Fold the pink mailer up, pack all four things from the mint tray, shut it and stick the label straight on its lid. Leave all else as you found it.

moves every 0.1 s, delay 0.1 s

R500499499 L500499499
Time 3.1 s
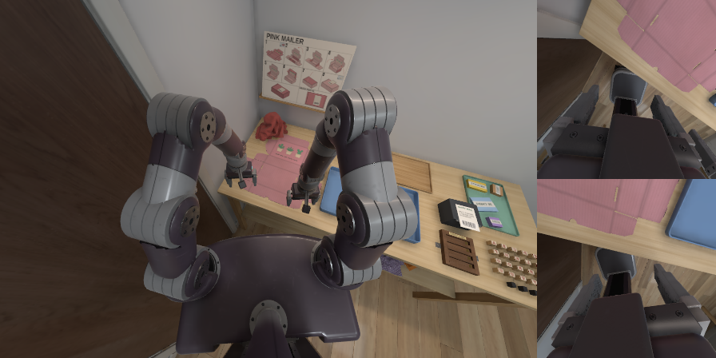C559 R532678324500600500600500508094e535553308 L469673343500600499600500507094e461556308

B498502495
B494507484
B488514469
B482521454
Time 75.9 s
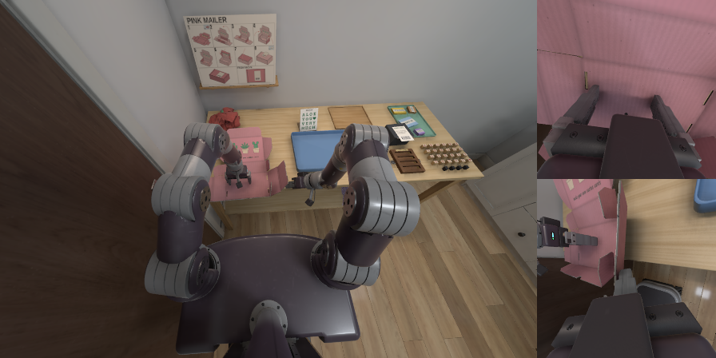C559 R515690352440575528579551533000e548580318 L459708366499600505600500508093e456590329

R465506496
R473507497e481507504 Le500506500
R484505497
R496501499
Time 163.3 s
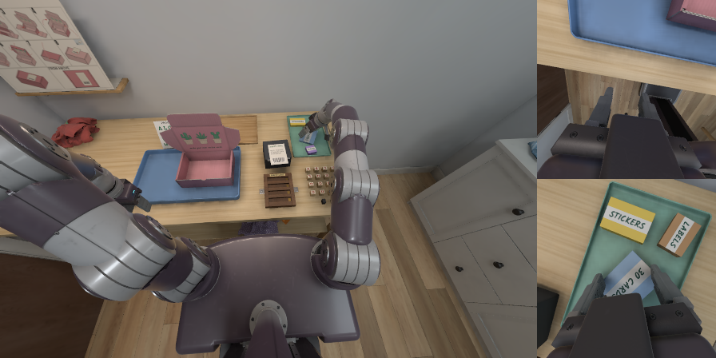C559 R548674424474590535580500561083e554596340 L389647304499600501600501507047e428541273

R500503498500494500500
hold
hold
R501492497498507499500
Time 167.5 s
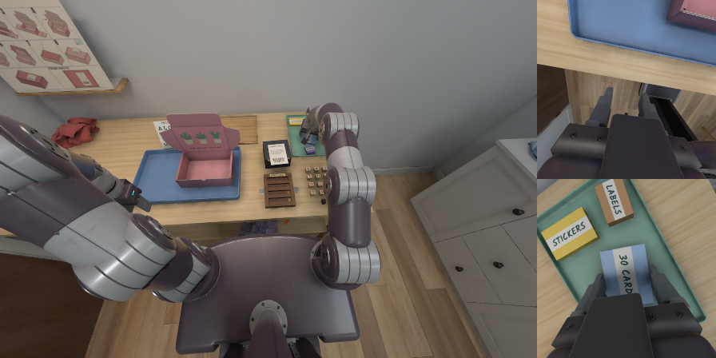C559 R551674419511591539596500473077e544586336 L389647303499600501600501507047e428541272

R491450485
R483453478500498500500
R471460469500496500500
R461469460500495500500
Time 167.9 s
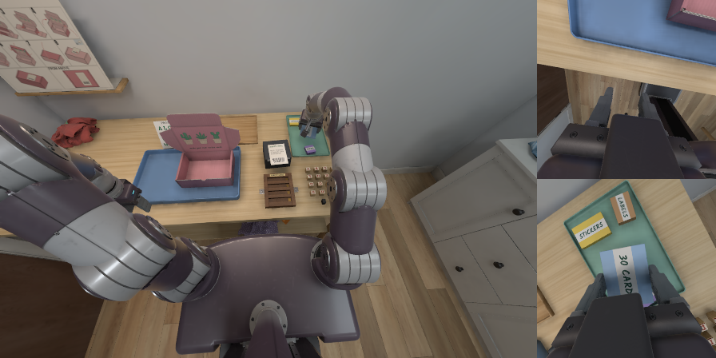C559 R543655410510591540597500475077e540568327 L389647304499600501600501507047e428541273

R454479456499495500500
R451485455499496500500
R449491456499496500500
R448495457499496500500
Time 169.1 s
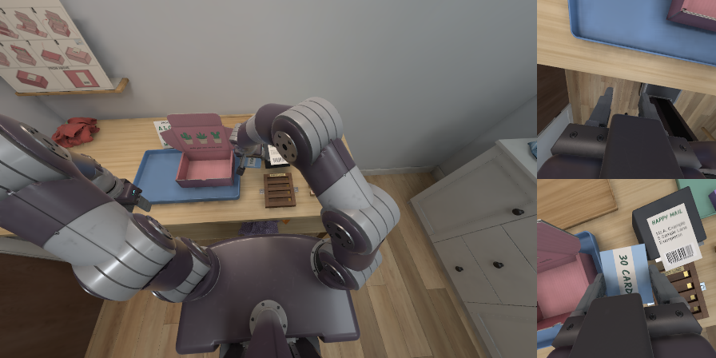C559 R474652363502591541600499496077e510556300 L389647304499600501600501507047e428541273

R436502497500495502500
R437501502500495502500
R441506504500495501500
R448516504501495501500
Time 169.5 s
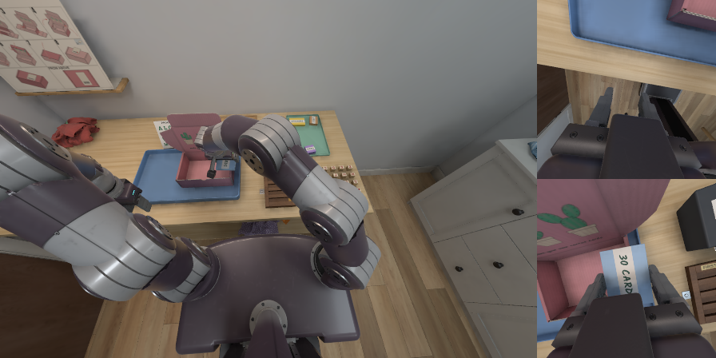C559 R448654363500592540600499503077e495567302 L389647304499600501600501507047e429541273

R467531502501497501500
R487543500
R498541500
R500531500
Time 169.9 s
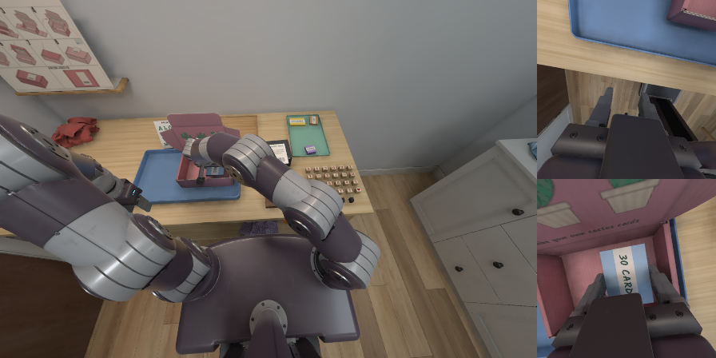C559 R439671364499592540600499505077e487581305 L389647304499600501600501507047e429541273

R500516500
hold
R500499499
hold
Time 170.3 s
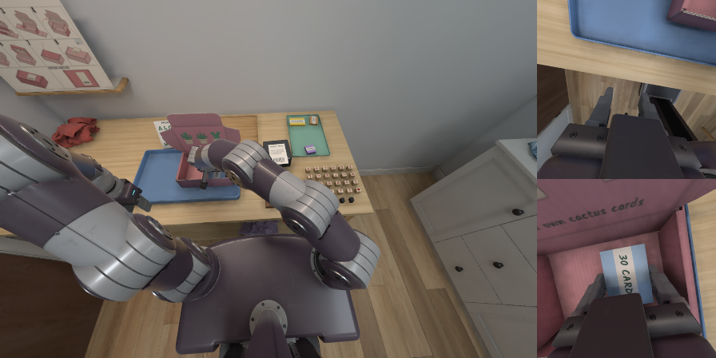C559 R439675364498591541600500505077e487584306 L389647304499600501600501507047e429541273

R501499499500500500509
hold
R501496500
R501475499
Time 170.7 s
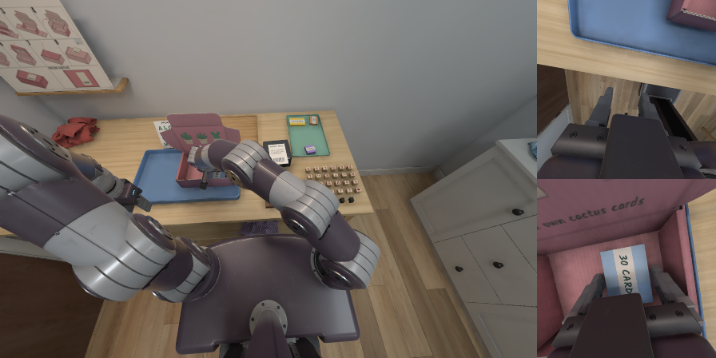C559 R439675364498591541600500505086e487584306 L389647304499600501600501507047e429541273

R504453499500500501488
R517448497
R534456496500500500481
R552472497501500499500
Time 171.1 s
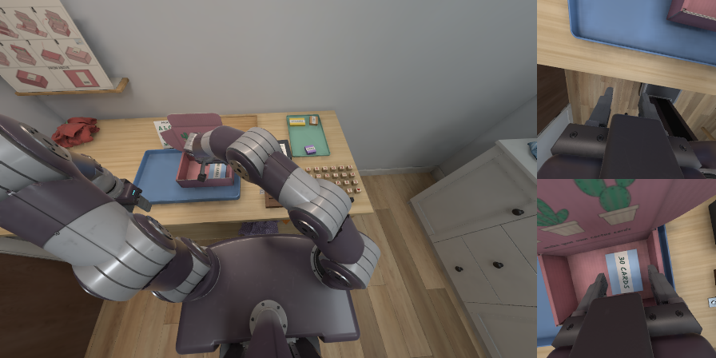C559 R446656363497591541600501506055e495568302 L389647304499600501600501507047e429541273

R564487498501499499491
R568493504
R568493512498500499500
R566493520
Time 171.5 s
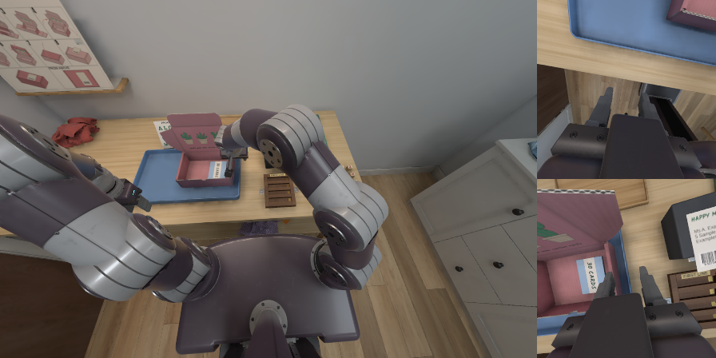C559 R473651366496591541600501507046e511556301 L389647304499600501600501507047e428541273

R564494527498501498500
R562494532498501499500
R559495536
R556498542501500499500
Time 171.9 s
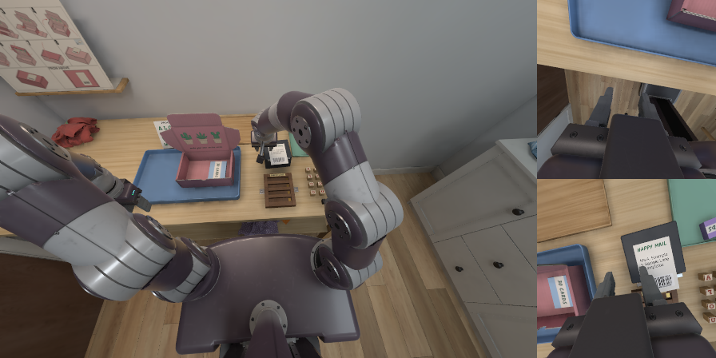C559 R499649379497592539600501506046e523553307 L389647304499600501600501507047e428541273

R552502547503500499500
R547505552505500500500
R543506555506501500500
R541507556506501500500
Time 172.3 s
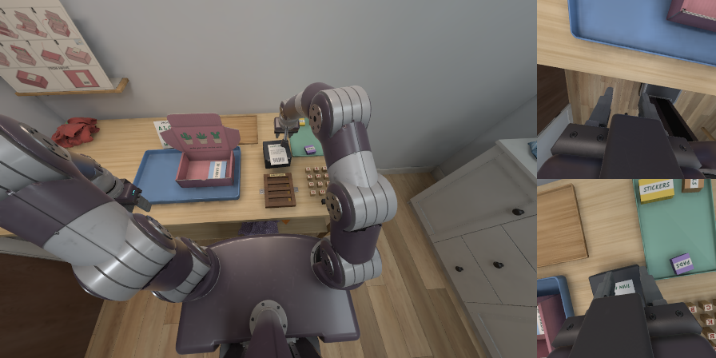C559 R518651401497590543600501506046e532561320 L389647304499600501600501507047e428541273

R540509556507500500500
R537514557510500500500
R532519557512501500500
R525525557514502500500
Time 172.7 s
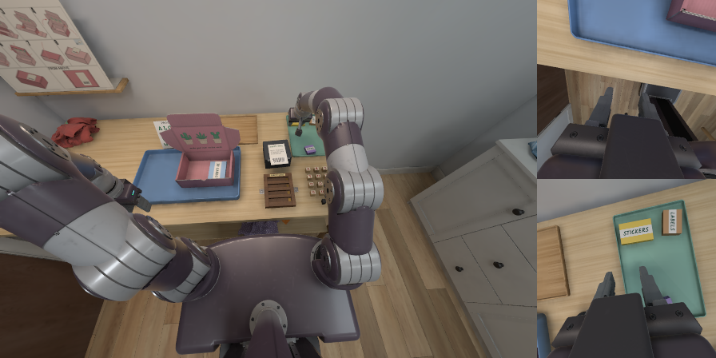C559 R533658426496585553600501506046e539578333 L389647304499600501600501507047e428541273

R519529555516501500500
R512529543516501500500
R507524528514501499500
R503512514509500499500
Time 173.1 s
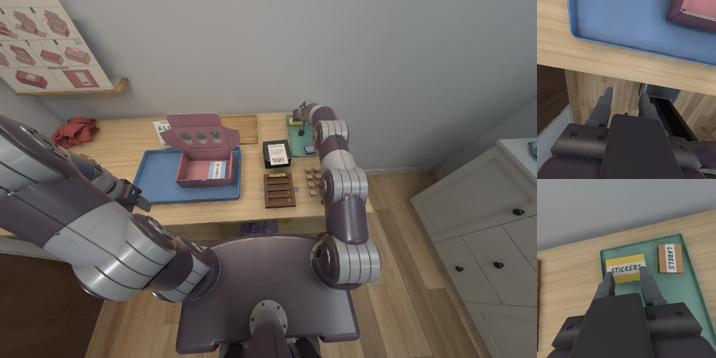C559 R538670444497573568600500505046e541600340 L389647303499600501600501507047e428541272

R501503504504500500500
hold
hold
hold
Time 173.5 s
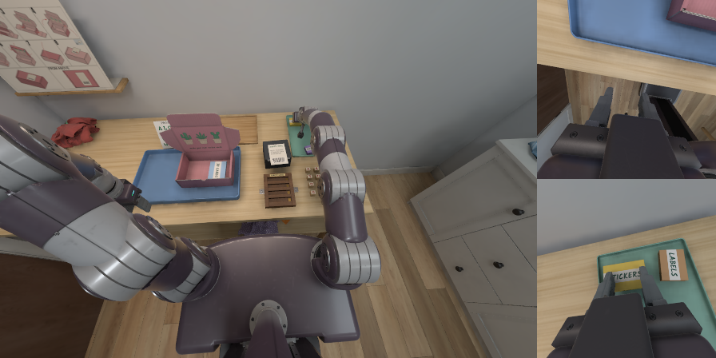C559 R538671446497571570600500505046e542602341 L389647303499600501600501507047e428541272

hold
R500501499
R500503499
R500503499
R501502499
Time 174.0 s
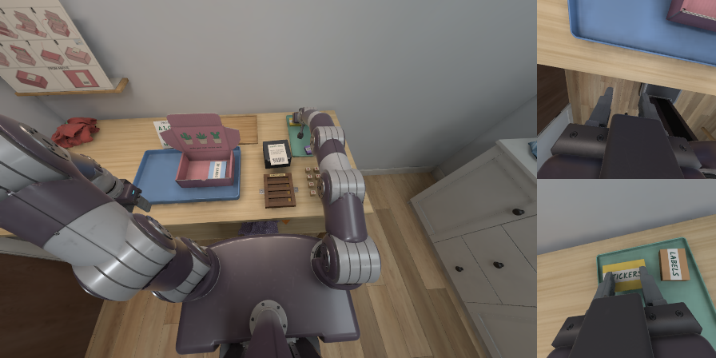C559 R538672446497571570600500505046e541603341 L389647303499600501600501507047e428541273

R502502495499500500500
R504503489497500500500
R506503485494500500500
R507503484493500500500
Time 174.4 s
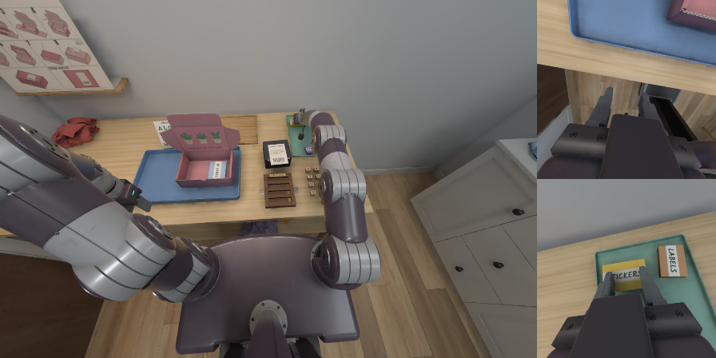C559 R539672443497573568600499505046e542600341 L389647304499600501600501507047e428541273

R507503484493500500500
R506503483493500500500
R506502483493500500500
R507502483493500500500
